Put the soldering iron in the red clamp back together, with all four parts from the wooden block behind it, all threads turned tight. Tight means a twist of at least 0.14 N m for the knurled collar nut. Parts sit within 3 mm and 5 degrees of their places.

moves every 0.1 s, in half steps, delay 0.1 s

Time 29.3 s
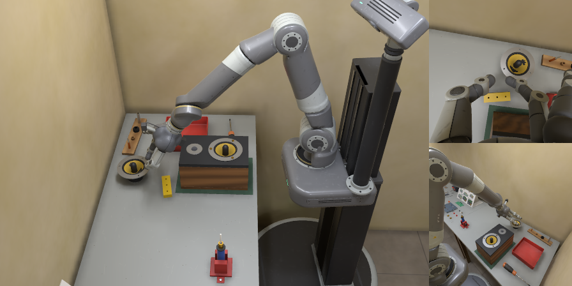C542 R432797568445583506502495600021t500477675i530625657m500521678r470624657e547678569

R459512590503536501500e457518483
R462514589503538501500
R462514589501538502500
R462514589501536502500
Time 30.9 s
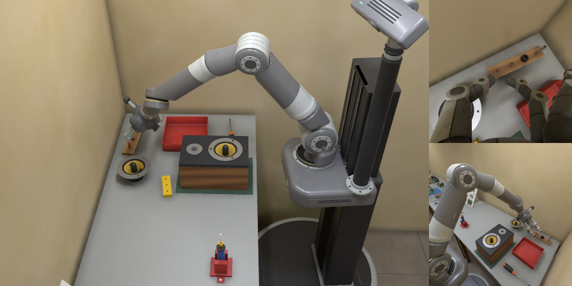C542 R413804612457583536557494582021t500477675i530625657m500521678r470624657e522692566

R467532520
R463540524
R473544517
R486546509
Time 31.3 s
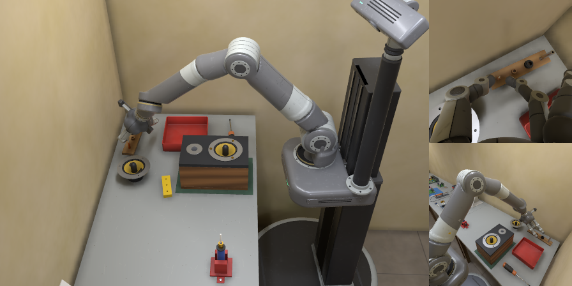C542 R406813616458583536557493582021t500477675i530625657m500521678r470624657e514699570

R495542504
R500538500
R499530498
R500522500
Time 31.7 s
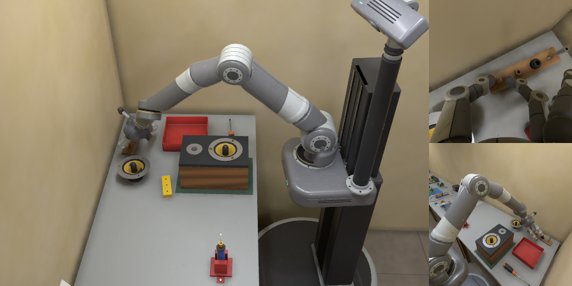C542 R406822617457583536557494582021t500477675i530625657m500521678r470624657e510703569

R500510500
R502504499
hold
Rt500503500m500496500
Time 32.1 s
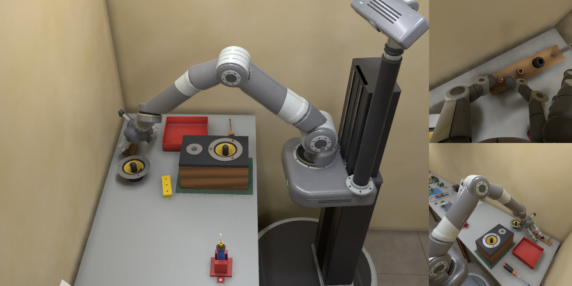C542 R406823617457583536557494582021t500477675i530625657m500521678r470624657e509704568

Rt500504500m500495500
Rm500495500
Rt500504500m500495500
Rt500504500m500495500
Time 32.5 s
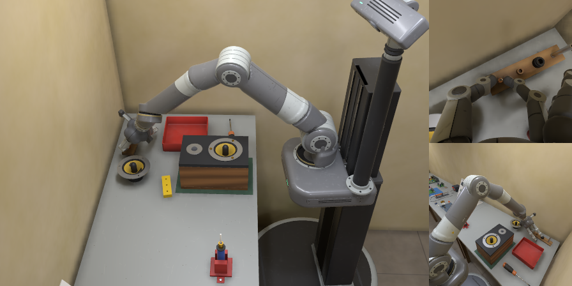C542 R406823617457583536557494582011t500481675i530625657m500515678r470624657e509704568

Rt500504500m500495500
Rt500504501m500495500
Rt500501500m500497499
Rt500503498i500496503m500493496r500496503
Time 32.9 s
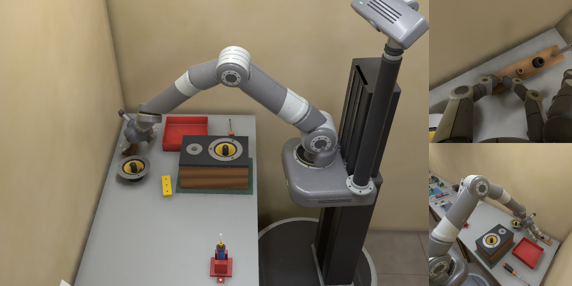C542 R406823617457583536557494582006t500483676i530625657m500513679r470624657e509704568

Rt500506497i500493506m500489495r500493506
Rt500507497i500492506m500489495r500492506
Rt500507497i500492506m500489496r500492506
Ri500492506r500492506
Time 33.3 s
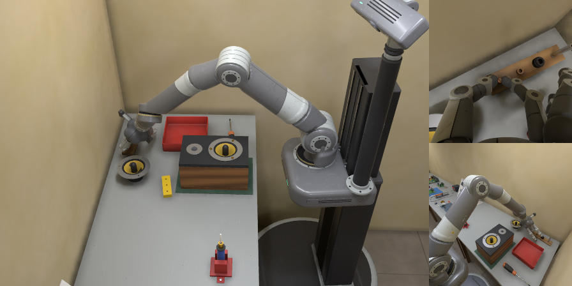C542 R406823617457583536557494582004t500483675i530616664m500511678r470616664e509704568

Ri500492505r500492505
Ri500492505r500492505
Ri500492505r500492505
Ri500492505r500492505
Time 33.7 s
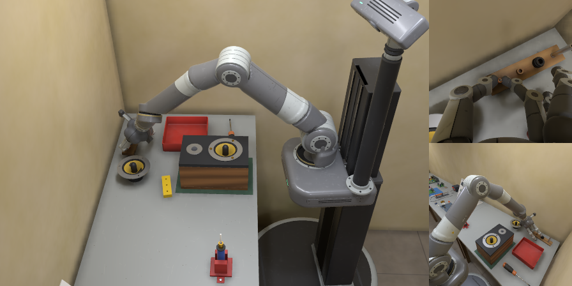C542 R406823617457583536557494582004t500484675i530606670m500511678r470606670e509704568

Ri500492505r500492505
Ri500492504r500492504
hold
hold
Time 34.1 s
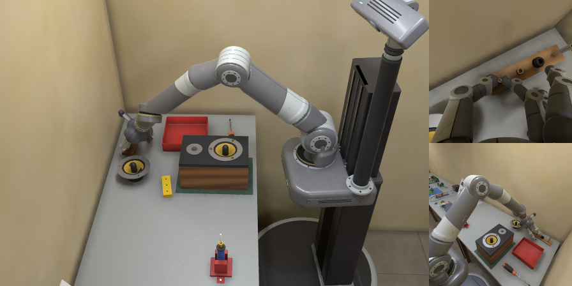C542 R406823617457583536557494582004t500484675i530597675m500511678r470597675e509704568

R500486500i500498501r500498501
R500466500
R503444496
R508432489500498500500
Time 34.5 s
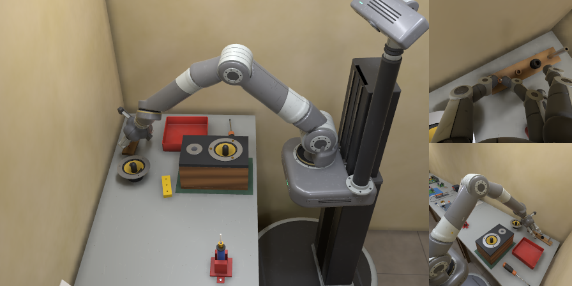C542 R406816616457583536557494582004t500484675i530595676m500511678r470595676e512701569

R524432466500490500500e552452506
R540440444500484500500
R552454427500478500500
R555470416499476498500
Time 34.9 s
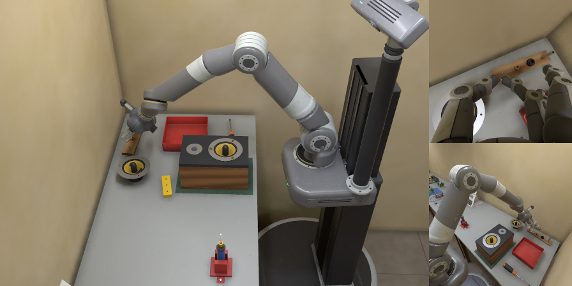C542 R414803605453582531547494588004t500484675i530595676m500511678r470595676e526689568

R557478415499476498500
R557478415500476500500
R557478415500476500500
R557478415499476498500
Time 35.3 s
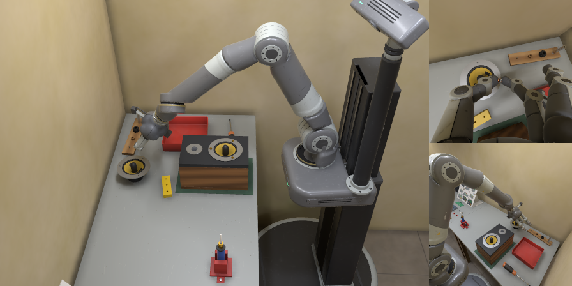C542 R426798586447582522530494595004t500484675i530595676m500511678r470595676e540681564

R556478418499476498500
R555476416499476498500
R557476415499474498500
R557478415499474498500
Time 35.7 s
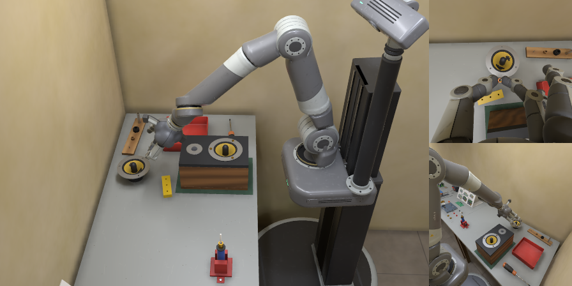C542 R439793567445582512512493599004t500484675i530595676m500511678r470595676e555676563

R557478415499476498500
R556478413499476498500
R555478416499476498500
R555478416499476498500
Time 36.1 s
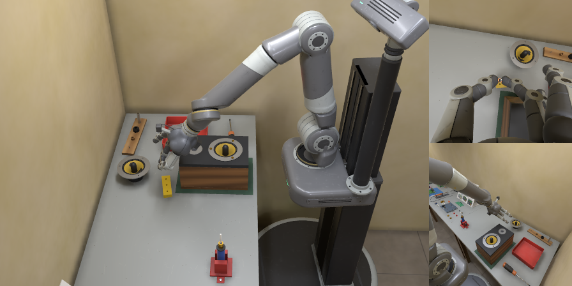C542 R451787548443582502493493600004t500484675i530595676m500511678r470595676e569673564

R557478415499474498500
R557476415499474498500
R555476414497476499500
R555478414497476499500
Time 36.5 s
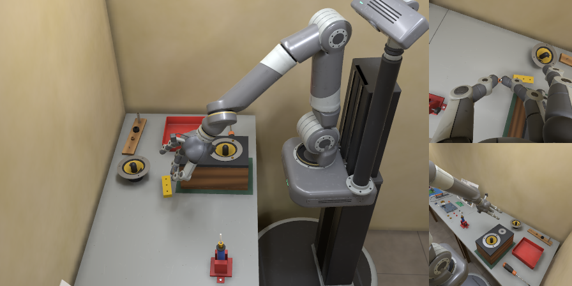C542 R464782529444583491475493597004t500484675i530595676m500511678r470595676e580672565

R555478414500474500500
R555476416500474500500
R555476416499476498500
R555476414499476498500
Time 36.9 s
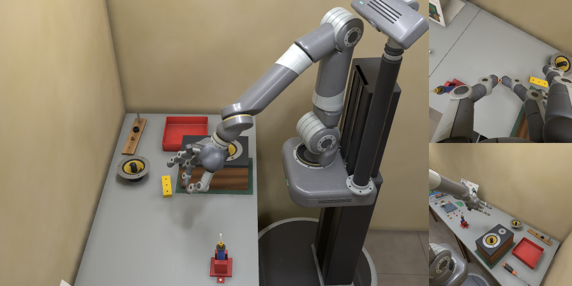C542 R476777510447582481457493590004t500484675i530595676m500511678r470595676e588672566

R555476414499476498500
R555476416499474498500
R555476416497474499500
R554478417497476499500
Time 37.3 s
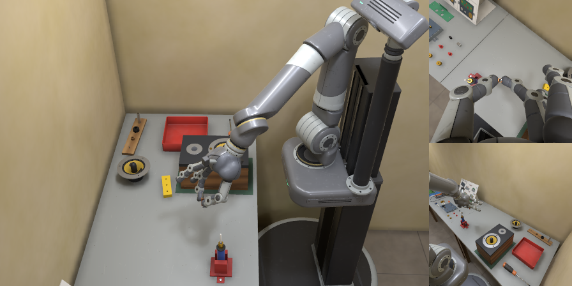C542 R488772491452583471441493580004t500484675i530595676m500511678r470595676e591672568

R550490423500478500500
R542508436500480500500
R528528456499486498500
R514544478
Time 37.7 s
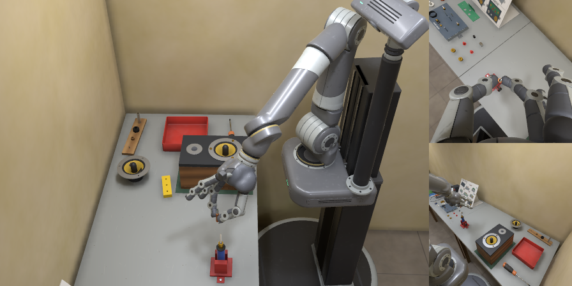C542 R498773477456583465430493571004t500484675i530595676m500511678r470595676e588672566

R505548491
R502540499498498501500
R501522502
hold
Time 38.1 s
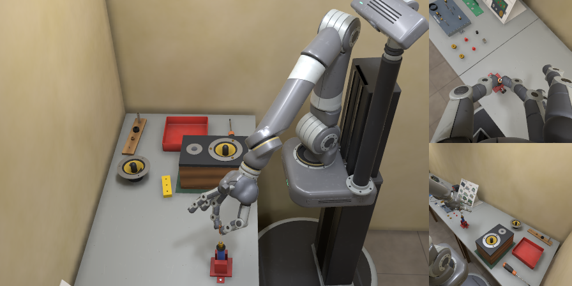C542 R498781476457583464429494571004t500484675i530595676m500511678r470595676e584672564

R500500500
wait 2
R501504502
R501508502
R500510500
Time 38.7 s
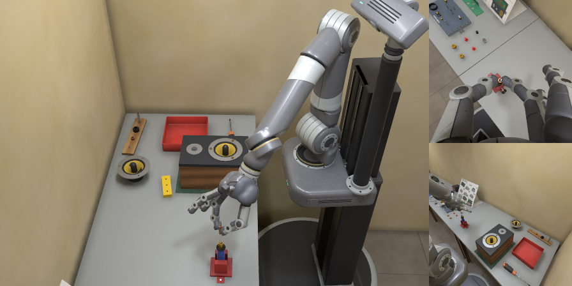C542 R498782476457583464429494571004t500484675i530595676m500511678r470595676e584672563

R498508501
R500508500
R500506500
R500504500
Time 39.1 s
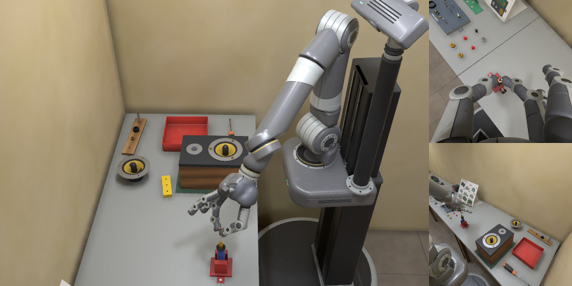C542 R498784476457583464429494571004t500484675i530595676m500511678r470595676e583672563

hold
hold
hold
R500510500
